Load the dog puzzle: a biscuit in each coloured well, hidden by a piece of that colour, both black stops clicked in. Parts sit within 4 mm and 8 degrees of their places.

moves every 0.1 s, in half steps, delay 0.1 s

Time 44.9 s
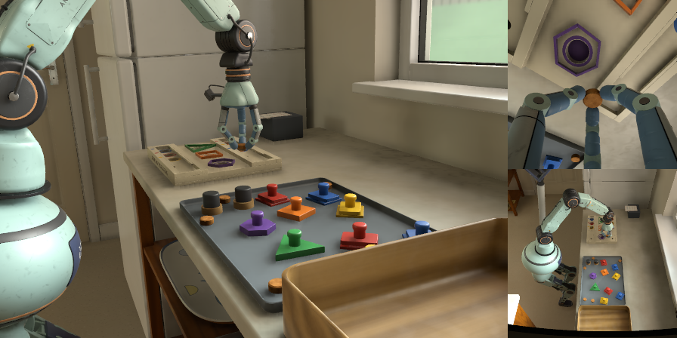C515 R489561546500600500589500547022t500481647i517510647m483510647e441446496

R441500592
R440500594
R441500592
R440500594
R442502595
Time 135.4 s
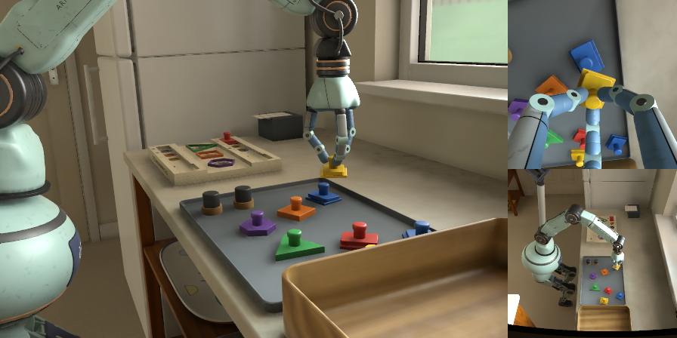C515 R535555478500600500595500470016t500485647i513508646m485509647e459450471

R453498599500480500500t500511494i487493492m515490491
R453500599500480500500i488493493m514491492
R456500598502480501500
R456500598502480501500t500511495
R455500600502478501500
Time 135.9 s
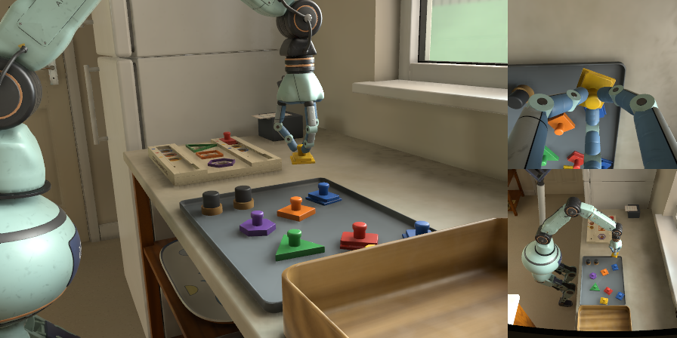C515 R523555505500600500599500488016t500485646i513508646m485509646e452447481

R456500598502480501500i487493493m515490492
R456500598500480500500i488493494m514491493
R456500598500480500500
R457502595501480503500
R459506591501480503500i488493493m514491492
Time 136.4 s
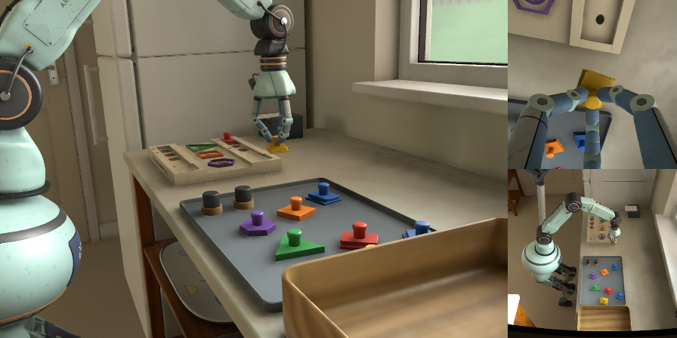C515 R510555531500600500600500508016t500485647i513508646m485509647e448448491

R465516577502484501500
R473528556503488499500
R484534535
R493530515500498500500
R499522502
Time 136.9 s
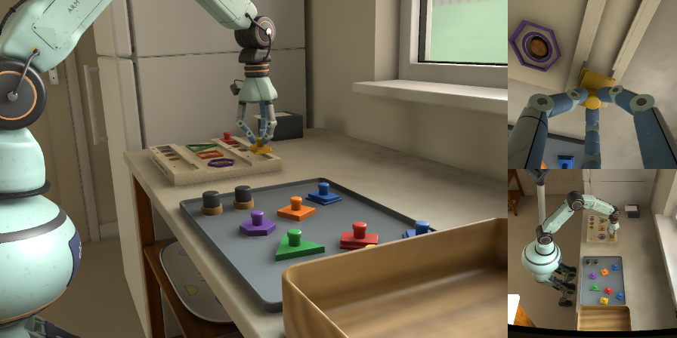C515 R503561547500600500598500519016t500485647i513508646m485509647e448452499

hold
hold
hold
R501500498500496500500
R502502496500492500500
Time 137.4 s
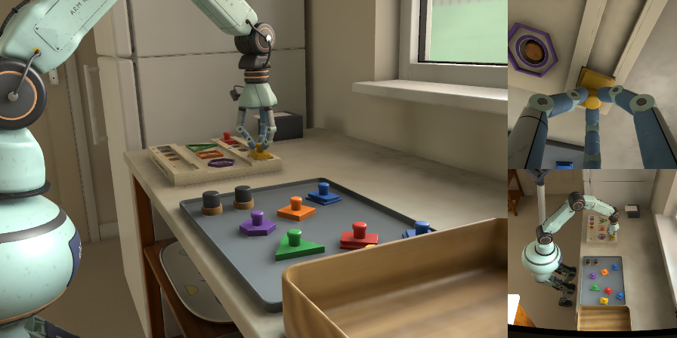C515 R503563547500600500598500519016t500485647i513508646m485509647e449453499

R501506498
R500510500500498500500
R500512500
R500514500
R500514500
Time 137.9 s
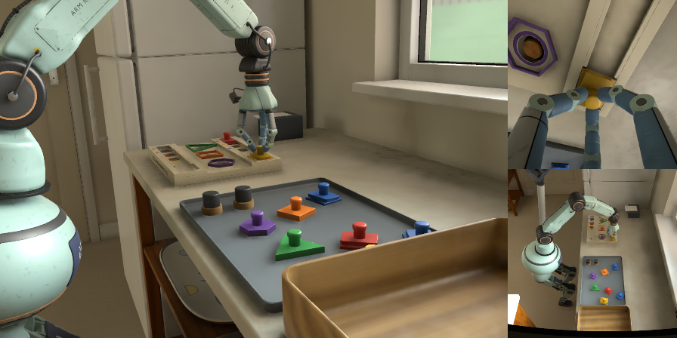C515 R503565547500600500597500523016t500485647i513508646m485509647e450454499

R500512500
Rt499512494i487493493m516490491
Rt499514493i485491491m518489490
Rt499515492i483490490m520488488
hold
Rt499515493
R500500500t499515493m519488489
R500492500
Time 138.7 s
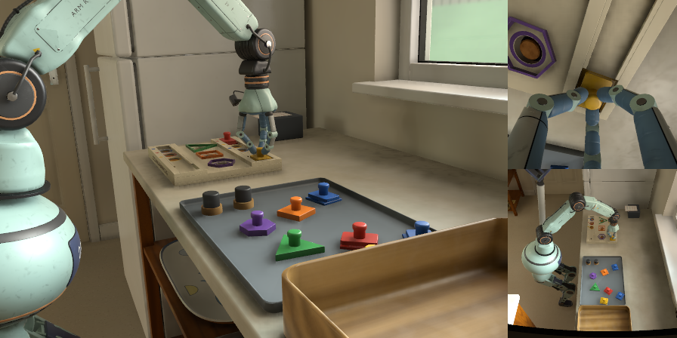C515 R503566547500600500597500523015t500486646i513507646m485509646e450454499

R502484501
R500478500t499510495i489494494m514491492
R500486500t499510495
Rt499510495
Rt499511495
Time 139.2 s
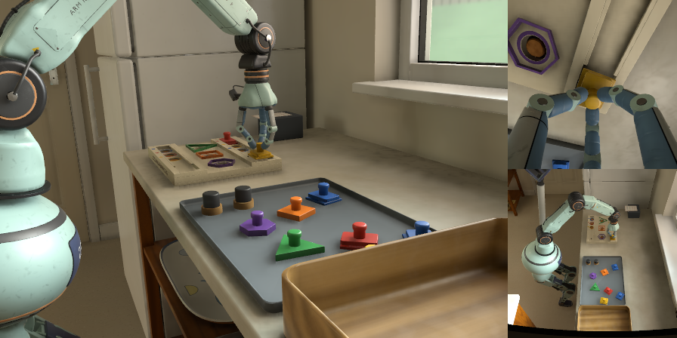C515 R503563547500600500597500523016t500485647i513508646m485509646e449452499

R500498500
hold
hold
R500510500500498500500
R502518501
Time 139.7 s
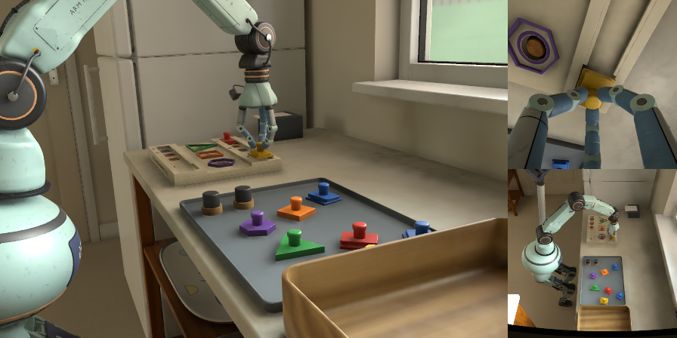C515 R503563547500600500597500523016t500485647i513508646m485509646e449453499

R502522501500498500500
R502522501t499513494i488494494m515492492
R502518501t499515492i486494493m517492491
Rt499512494i488494494m515492492
Rt499514493i486492492m517490491
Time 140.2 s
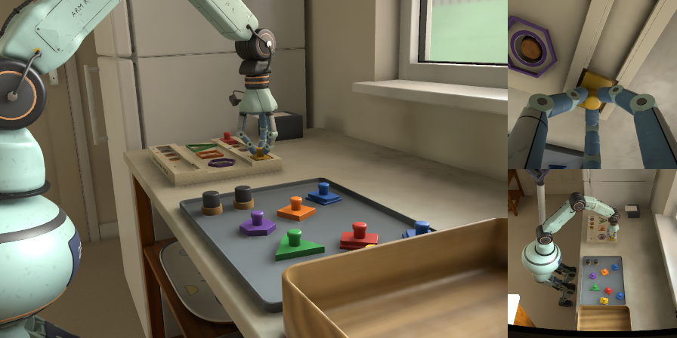C515 R503566547500600500597500524015t500485646i513507646m485508646e450454500

Rt499515493i484491491m519489490
Rt499515492m519489489
R498508510t499515492
R492508523t499515492
R484508545
R475508565
R469508578
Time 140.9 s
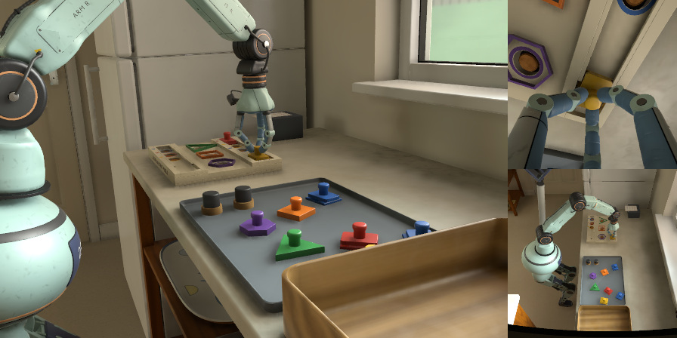C515 R500566555500600500597500524015t500485646i513508646m485509646e449456504

R467508584t499515493
R465508587t499515493
R467508588t499515493
R468508586t499515493
R467508584t499515492
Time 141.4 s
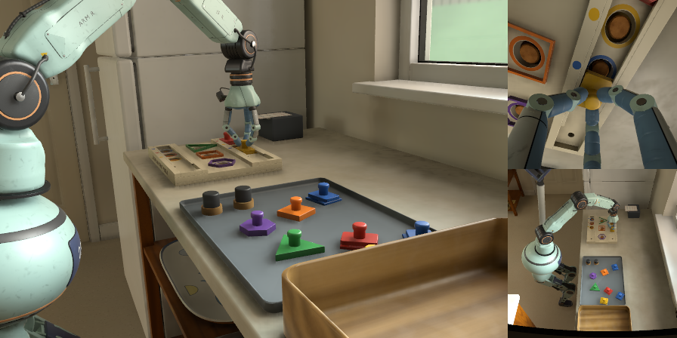C515 R491566577500600499597500524015t500485646i513507646m485509646e446464515

R469508578t499515492
R474508567t499515492
R482508549t499515492
R488508532t499515492
R494508519t499515492
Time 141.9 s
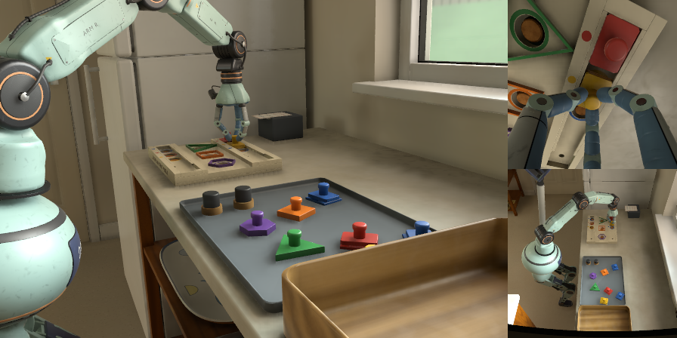C515 R485566592500600500597500524015t500485646i513507646m485509646e443471523

Rt499515493
Rt499515492
Rt499515492
Rt499512494i488493493m515491492
Rt500504498i496498498m505497498
Rt500499500i501501500m499500500
Rt500497500i503502500m498502500
Rt500495500i504503500m496503500
Rt500493500i506504501m495503500
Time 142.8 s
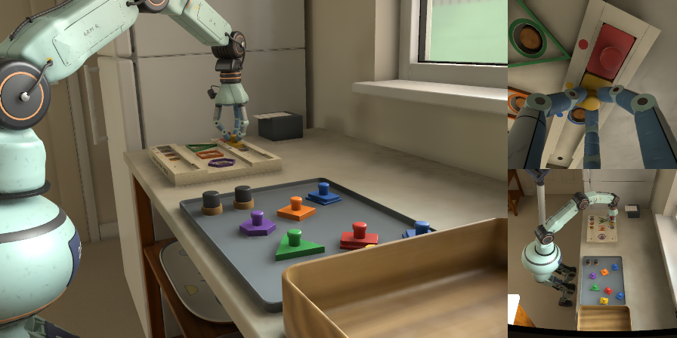C515 R484567593500600500597500524020t500482647i515508646m482510646e443472524

Ri505503501m497502500
Rt500497500m499501500
R500498500
R500490500
R502476496t500498500i502501500m499501500
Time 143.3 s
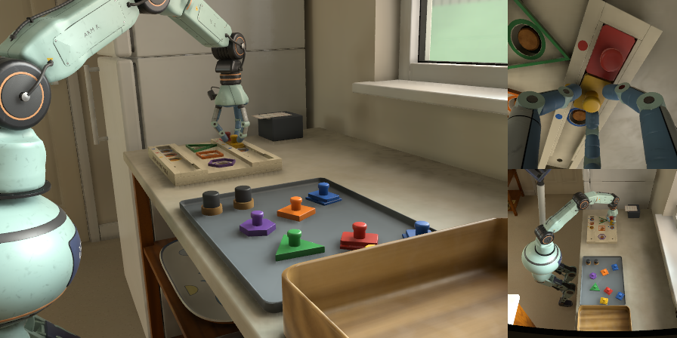C515 R484567593500600500597500524031t500476646i520512646m479512646e443472524

R507460484
R514454465i502501500
R526464437500502500500
R537482413
R543494401500502500500
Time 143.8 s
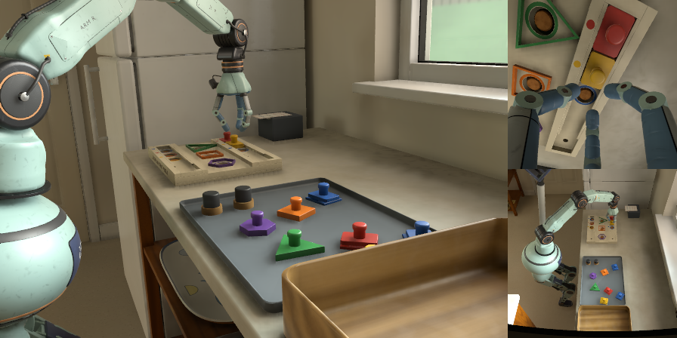C515 R489558583500600500597500523035t500474647i522513646m478513646e444461515

R543498399
R542500398499502502500
R542500398
R545500395498504499500
R544500397
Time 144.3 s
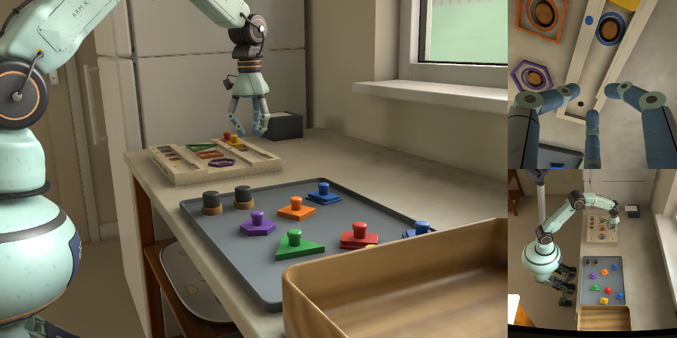C515 R501557555500600501598500522035t500474647i522513646m478513646e447452500

R543502401
R541502400500502500500
R543500399
R543500399497502501500
R544502397497504501500
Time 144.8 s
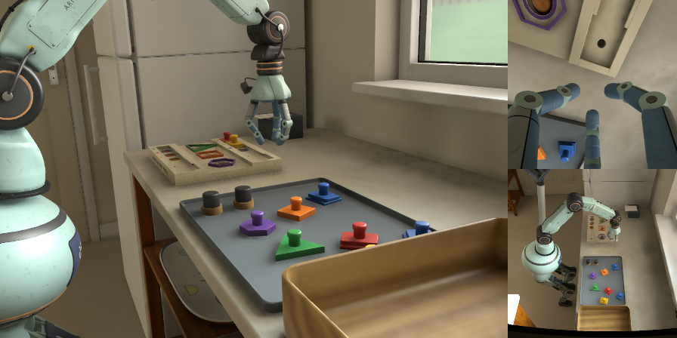C515 R513557528500600501598500520035t500474647i522513646m478513646e451449488

R543502399
R541500400
R541500400500502500500
R543504399
R543506401498502499500
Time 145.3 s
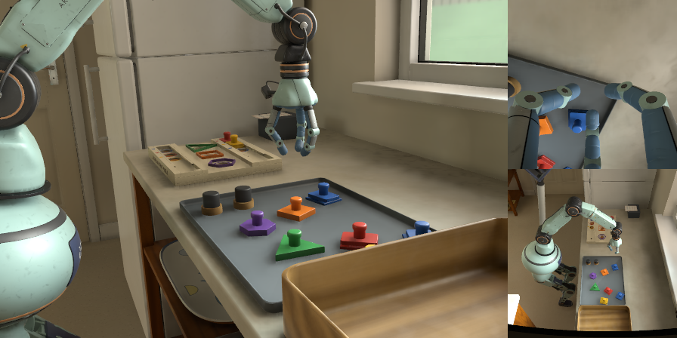C515 R525558500499600501598501517035t500474647i522513646m478513646e456449477

R538510412498504499500
R531512426
R523510449
R514510469
R506506487
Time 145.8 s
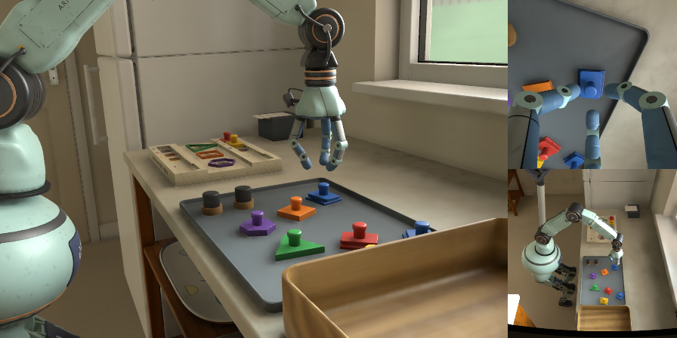C515 R534560480499600500599501516035t500474647i522513646m478513646e461452471

R502500496
hold
hold
R497508501
R497520503
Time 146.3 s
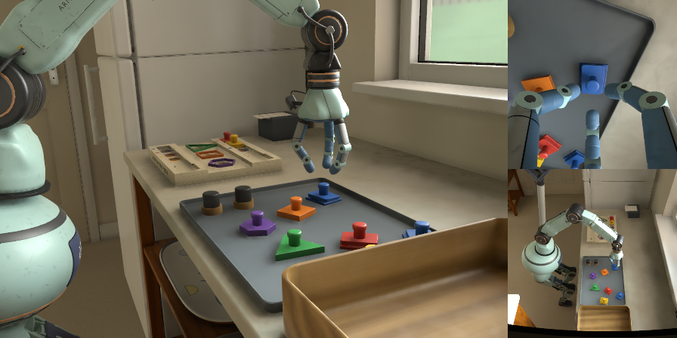C515 R534561479500600500599500516035t500474647i522513646m478513646e461453470

R497532503
R497540501t500505500i496498500m504498500
R498536499
R500524500t500505500i496498500m504498500
R500512500t500505500i496497500m504497500
